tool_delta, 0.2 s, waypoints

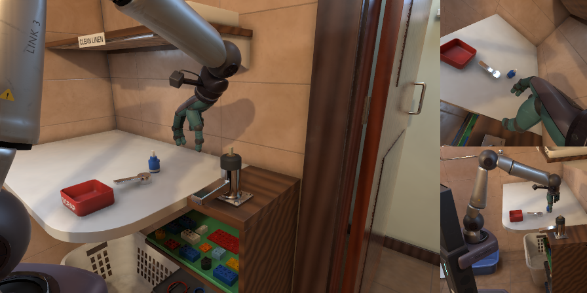R -83 192 660, -1 100 1, -67 -1 74, 61, tips 15 9 124, 23 85 125, 6 85 125, -10 40 66, -21 39 60. Base. Camera 327, 0 29 96, 100 1 0

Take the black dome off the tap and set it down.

R476438469499501498499t500500500i500500500m500499500r500500499l500500500 B500500500
